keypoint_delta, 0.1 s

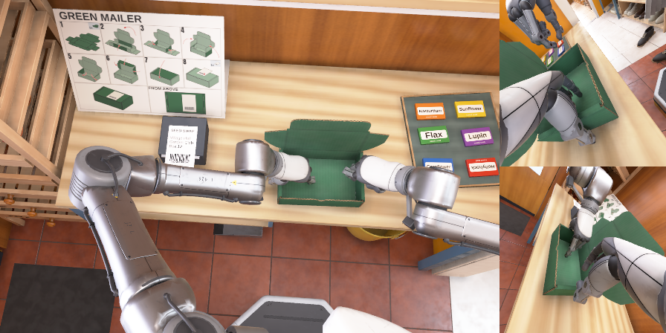R 270 1139 356, -3 98 17, -88 -11 46, 13, tips 16 30 122, 18 71 124, 7 48 80, -11 43 71. L 105 1228 382, -2 100 7, -100 -1 -8, 58, tips 10 0 134, 16 -100 136, 7 -47 80, -11 -43 71. Base. Camera 1246, 0 94 33, 100 1 0

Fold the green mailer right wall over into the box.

R490490493496495525511490530t500500500i500500500m500500500r500500500 L501512503492496498482504500t500500500i498507501m500500500r500500499 B500500500
